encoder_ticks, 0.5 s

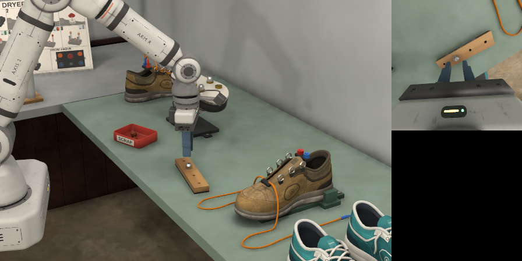R joints -2 22 108 0 50 -162, 550 18 73, 0 0 -100, -27 -96 0, 28. Torso joints 339. Camera 371 -1527 777, 12 91 -39, 99 -14 -1
2024,2295,3281,2049,2615,201,28,339

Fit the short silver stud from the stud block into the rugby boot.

2023,2323,3294,2049,2574,201,28,339
